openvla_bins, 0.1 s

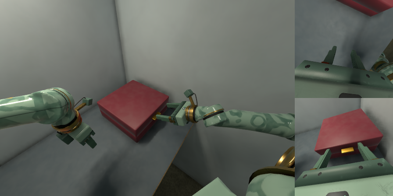R 81 61 538, -71 0 71, 61 -51 61, 85. L -223 162 425, 4 70 72, 86 34 -38, 46. Camera 565, 0 -75 -66

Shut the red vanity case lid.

128 123 122 128 129 129 197 128 128 128 128 128 128 107
